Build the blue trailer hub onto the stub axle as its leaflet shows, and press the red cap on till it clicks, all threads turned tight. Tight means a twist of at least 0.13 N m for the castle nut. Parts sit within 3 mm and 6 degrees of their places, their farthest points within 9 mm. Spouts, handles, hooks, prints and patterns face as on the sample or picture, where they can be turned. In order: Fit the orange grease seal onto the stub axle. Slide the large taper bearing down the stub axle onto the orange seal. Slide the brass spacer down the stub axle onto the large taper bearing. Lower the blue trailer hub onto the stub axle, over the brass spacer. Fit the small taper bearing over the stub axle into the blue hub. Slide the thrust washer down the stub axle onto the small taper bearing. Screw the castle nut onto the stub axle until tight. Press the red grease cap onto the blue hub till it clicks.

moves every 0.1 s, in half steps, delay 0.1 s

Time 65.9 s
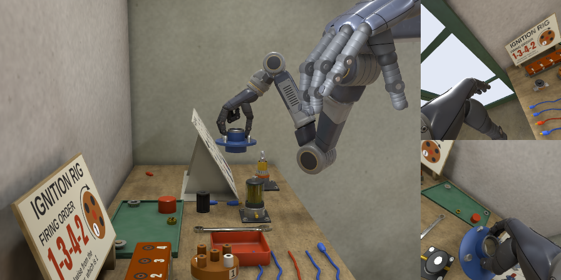C510 R521554600499600500400499503046t515515625i524576626m507576626r490543556l478542551e581570589 L540513385500600500598500520096t515512623i521394624m504394625r487393622l472396602e624512377

R566478584500502497500e552484553
R559482588e541486541
R549488590e529488533
R542492594500502500500e524488530
R536498597e520486528
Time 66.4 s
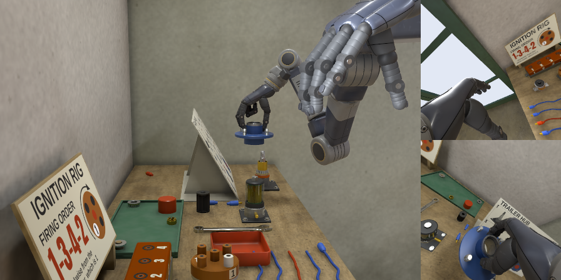C510 R536554625500600499400500504046t515515625i524576626m507576626r490543556l478542551e592566598 L540512386500600500598500520096t515512623i521394624m504394625r487393622l472396602e623512377

R533500596e518482530
R532502595e518478530
R532502595501502499500e515474533
R529504584e508478526
R523508567503502500500e493486515
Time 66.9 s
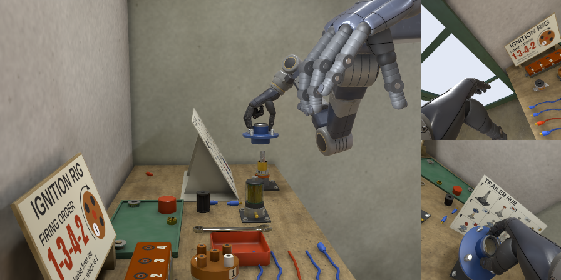C510 R544560652500600499400500505046t514515625i524576626m507576626r490543556l478542551e596560605 L540512386500600500598500520096t515512623i521394624m504394625r487393622l472396602e623512377

R515508541e489496506
R507506516e494502500
R503496500e500502497
hold
hold
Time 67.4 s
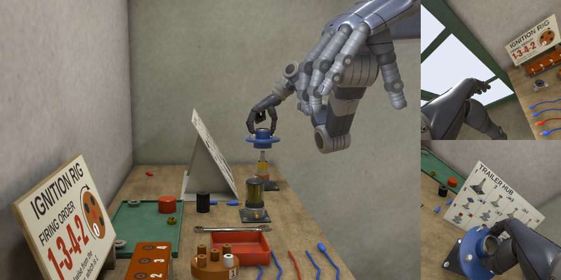C510 R545565658500600500400500506046t515515625i524576626m507576626r490543556l478542551e594560606 L540512386500600500598500520096t515512623i521394624m504394625r487393622l472396602e623512377

hold
hold
hold
hold
R503480492
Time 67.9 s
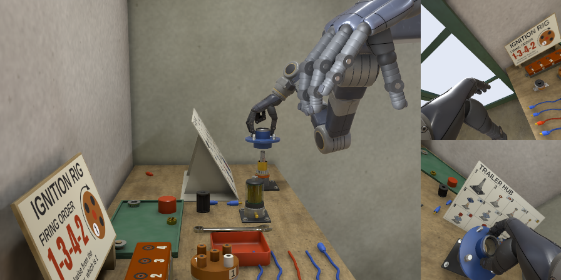C510 R545564658500600500400500506046t515515625i524576626m507576626r490543556l478542551e594560605 L540512386500600500598500520096t515512623i521394624m504394625r487393622l472396602e623512377

hold
hold
R504482496
hold
hold
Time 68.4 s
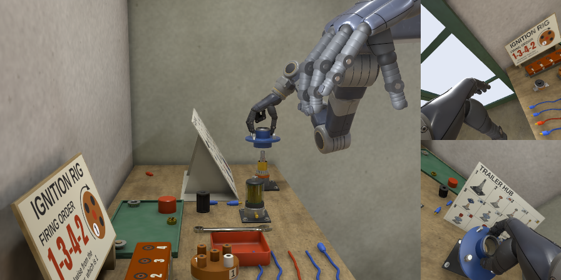C510 R545564658500600500400500506046t515515625i524576626m507576626r490543556l478542551e594560605 L540512386500600500598500520096t515512623i521394624m504394625r487393622l472396602e623512377

R504494496
R504506496
R504522496500502500500e486518480
R503532497e485524473
R503544494e486524469
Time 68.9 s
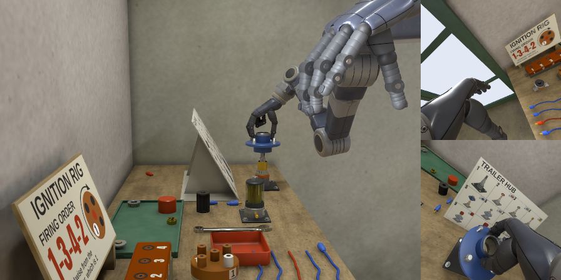C510 R545571657500600500400500507046t515515625i524576626m507576626r490543556l478542551e593564601 L540512386500600500598500520096t515512623i521394624m504394625r487393622l472396602e623512377

R504550496500502500500e486524466
R504548496e486522469
R503538497e486516474
R503524497e487510481
R503510497
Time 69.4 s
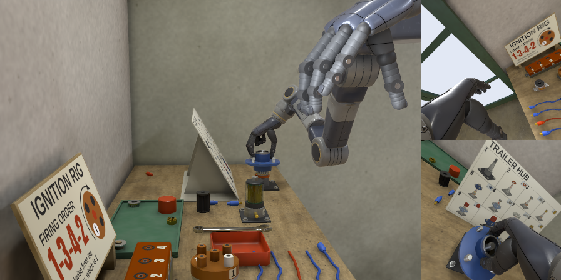C510 R545587657500600500400500508046t515515625i524576626m507576626r490543556l478542551e589569593 L540512386500600500598500520096t515512623i521394624m504394625r487393622l472396602e623512377

R506502497500502500500
R503496497
R504496496
R501498496
R503502497
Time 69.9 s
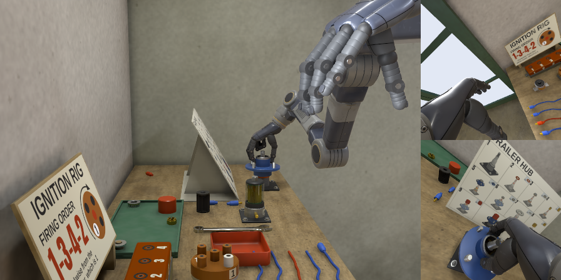C510 R546590657500600500400500509046t514515625i524576626m507576626r490543556l478542551e589570592 L540512385500600500598500520096t515512623i521394624m504394625r487393622l472396602e623512377

R503506497
R503508497
R503512497t504539488i497479495
R503512497
Rt504541487i498478494m499479492
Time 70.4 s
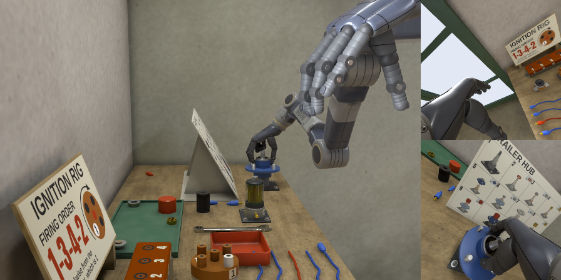C510 R546592657500600500400500509046t514514624i524575626m507576626r490543556l478542551e589571591 L540513385500600500598500520096t515512623i521394624m504394625r487393622l472396602e623512377

Rt505542486m499478492
Rt505543486i497477494
Rt504542487i497478494m499479492
R503512497t502521496i498490498m500490497
R503506497t500499500i501500500m501500500
R504500499t500499500i500502500m500502500
R503496500t500498500i500503500m500502500
R504494499t500497500i500503500m500503500
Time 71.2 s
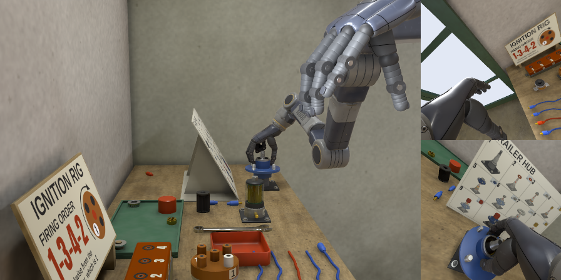C510 R545592657500600500400500509051t514512624i525577626m507578626r490543556l478542551e589571592 L540513385500600500598500520096t515512623i521394624m504394625r487393622l472396602e623512377

R503492497t501493500i500507500m500508500r500498502l500499502
R501484499t501488500i500514500m500515500r500499504l500499503
R501470499500502500500t501491500i499511500m500511500r500497505l501498506
R501450499500506500500t500496500r500499506l500499504
R500432494500508500500l500500503
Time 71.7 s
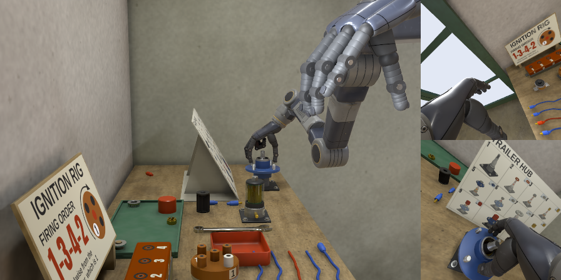C510 R546586657500600500400500510076t515501625i524591626m507592626r490540561l478540555e588569593 L540513385500600500598500520096t515512623i521394624m504394625r487393622l472396602e623512377

R492426474500508500500t500501500r500501503l500500502
R481432443500508500500r500500502
R472450421500508500500r500500502
R467470409499508501500l501500501
R463482405499508501500r500500501
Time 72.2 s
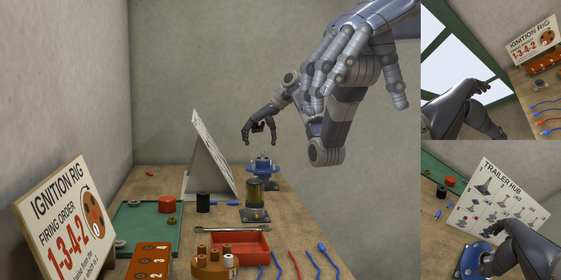C510 R540570643500600501402500518076t515501624i524591626m507592626r490540565l478540558e585571589 L540513385500600500598500520096t515512623i521394624m504394625r487393622l472396602e623512377

R463490405500508500500
R464492403500508500500l500499501
R464492403497508500500
R461494406497508500500
R458496406500508500500e505510468
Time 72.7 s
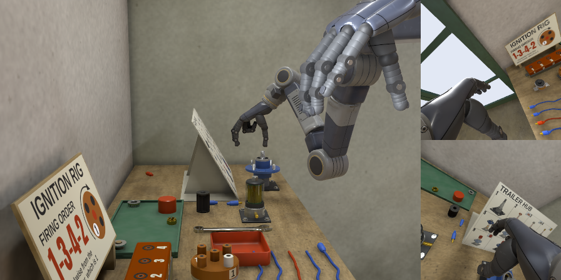C510 R531567619500600500403500525076t515501624i524591626m507592626r490540566l479539560e584576578 L540513385500600500598500520096t515512623i521394624m504394625r487393622l472396602e623512377

R451498410500506500500
R444502417499506501500
R431508427499508501500
R420514438499508501500
R413520454500508500500
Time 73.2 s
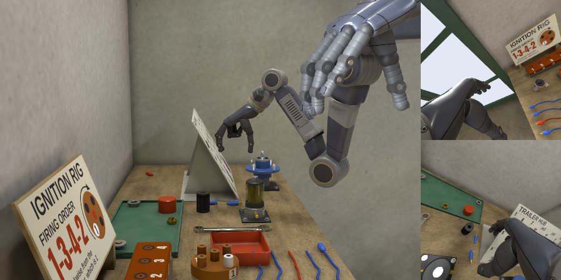C510 R513568594500600500405500532076t515501624i524591626m507592626r490540566l479539560e581577572 L540513385500600500598500520096t515512623i521394624m504394625r487393622l472396602e623512377

R408526469500508500500
R405530486499508501500
R404532499499508501500
R404534510500508503500
R405536517500508503500e456476521
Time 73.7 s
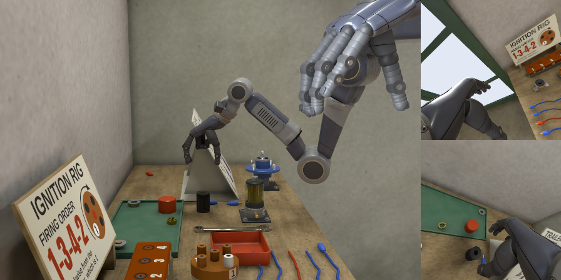C510 R487576588501600500408501539076t515501624i524591626m507592626r490540566l479539560e570573575 L540513385500600500598500520096t515512623i521394624m504394625r487393622l472396602e623512377

R406536522501510501500
R406536522501510501500
R405536520499508501500
R406536522499508501500
R406540522500508503500
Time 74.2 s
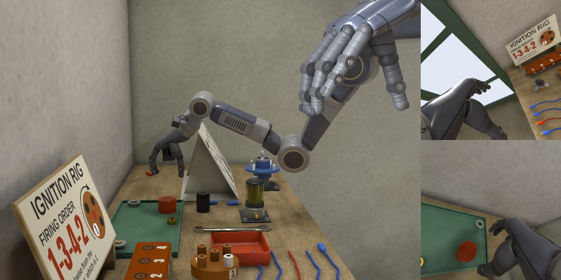C510 R461586592501600500412501547076t515501624i524592626m507592626r490540566l479539560e554564579 L540513385500600500598500520096t515512623i521394624m504394625r487393622l472396602e623512377

R409544522500508503500
R422546520500508503500
R440546516500510503500
R463542511500508503500
R484532507500506503500
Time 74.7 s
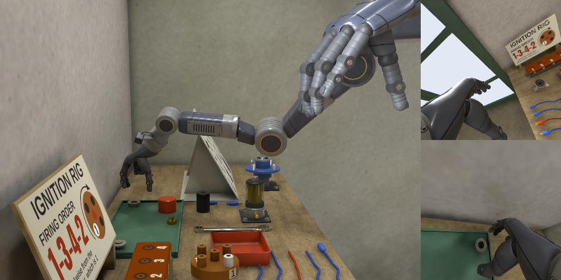C510 R440599596500600500415500553076t515501624i524592626m507592626r490540566l479539560e540553577 L540513385500600500598500520096t515512623i521394624m504394625r487393622l472396602e623512377

R497518506
R501506504500502500500
hold
hold
hold
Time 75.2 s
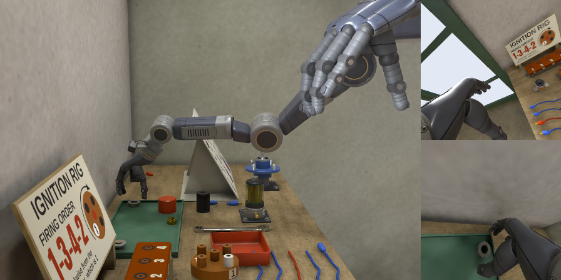C510 R438602597500600500417500555076t515501624i524592626m507592626r490540566l479539560e539552577 L540513385500600500598500520096t515512623i521394624m504394625r487393622l472396602e623512377

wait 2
R501500504
R503502506
hold
R501500501
hold
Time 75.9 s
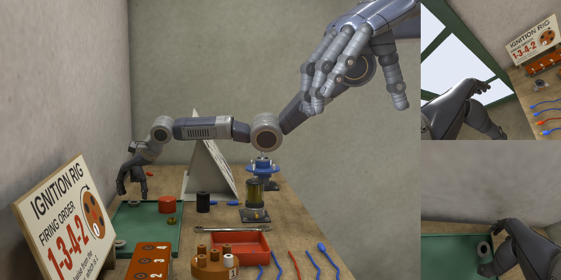C510 R438603598500600500417500555076t515501624i524592626m507592626r490540566l479539560e539552577 L540513385500600500598500520096t515512623i521394624m504394625r487393622l472396602e623512377

hold
R504512501500494500500t500508500i500493500m500492500
R504526501499488501500t500512500i500489500m500488500
R504528501t500511500i500489500m500488500
R503518500t500510500i500489500m500488500
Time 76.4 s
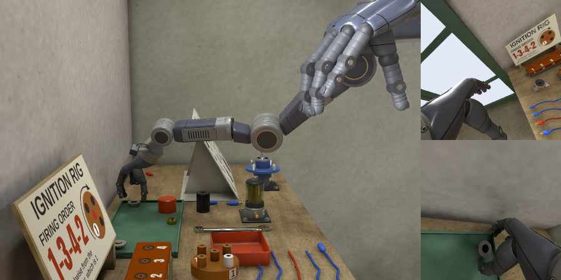C510 R438607598500600500414500551058t515510625i524583626m507583626r490540566l479539560e540552577 L540513385500600500598500520096t515512623i521394624m504394625r487393622l472396602e623512377

R503508500t500510500i500488500m500487500
R503502500t500509500i500494500m500494500
Rt500508500i500494500m500495500
Rt500502499i500498499m500497498
Rt501507498i499495498m499493497r500500497l501501498
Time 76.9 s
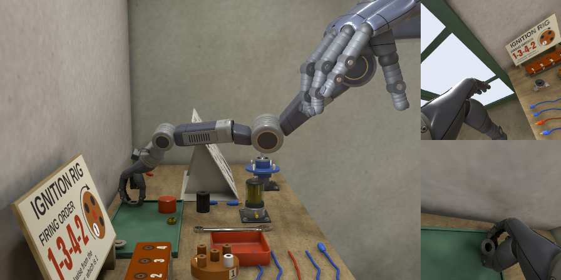C510 R438608598500600499414500551036t515520625i524571626m507571626r490540566l479539560e540553577 L540513385500600500598500520096t515512623i521394624m504394625r487393622l472396602e623512377

R503498500500498500500t501514496i499493498m499491496
R503498500t501515497m500493498r500500497l501500497
Rt501516497i499493499m500491498r500500497l500500498
Ri499492499r500500497l500500498
Rr500500497l500500498
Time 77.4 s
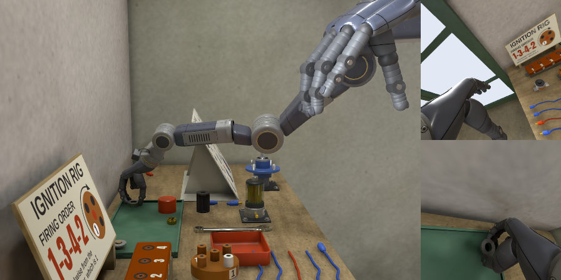C510 R438608597500600499413500550034t515521624i524569625m506569625r490540562l479540556e540553577 L540513385500600500598500520096t515512623i521394624m504394625r487393622l472396602e623512377

Rr500500497l501501498
hold
R501494501r500501497l500501498
R501480501500502500500
R504462501500504500500
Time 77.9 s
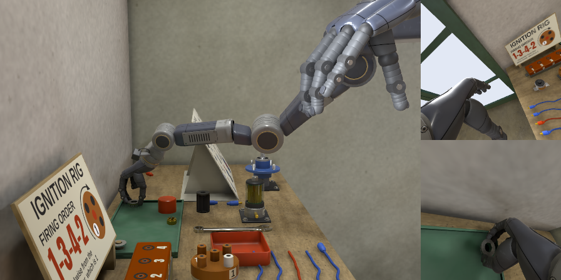C510 R438608598500600499413500550034t515520624i524569625m506569625r490541558l479541553e540553577 L540513385500600500598500520096t515512623i521394624m504394625r487393622l472396602e623512377

R513442499500506500500t500516496r499501499l500501498
R527426496500508500500e515512513
R555426491500508500500e534528514
R579436487500508500500r500502499
R595450485500508500500
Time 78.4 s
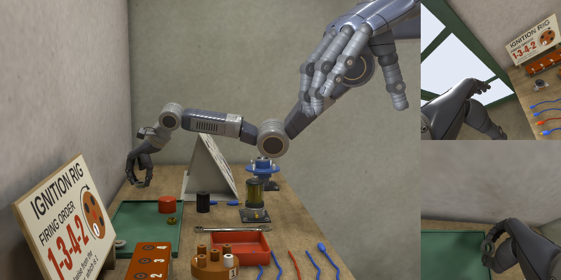C510 R449590596499600500417499556034t515521624i524569625m506569625r490542556l478542551e548559579 L540513385500600500598500520096t515512623i521394624m504394625r487393622l472396602e623512377

R602462484499508499500
R606470483500508497500
R605472481500508497500
R606474483500508497500
R605474484499506499500
